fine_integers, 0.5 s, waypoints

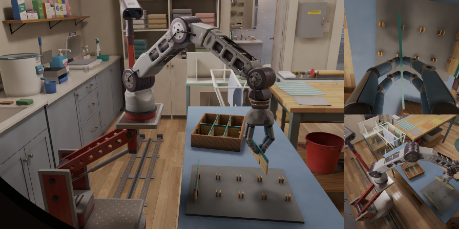R 765 -498 142, 1 -11 -99, -100 -8 0, 0, tips 18 -8 146, 18 8 147, -18 9 146, -18 -7 146. Base. Camera 537 -1489 620, -8 94 -33, 100 7 -2
76465,-49818,14154,22544,-20748,1274,0,1844,-765,14627,1842,771,14659,-1842,853,14566,-1842,-707,14617,0,0,0

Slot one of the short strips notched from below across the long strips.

73314,-29960,14069,27015,-14736,1722,0,1844,588,13947,1842,-1260,13665,-1842,-856,13711,-1842,1133,13670,0,21,-1
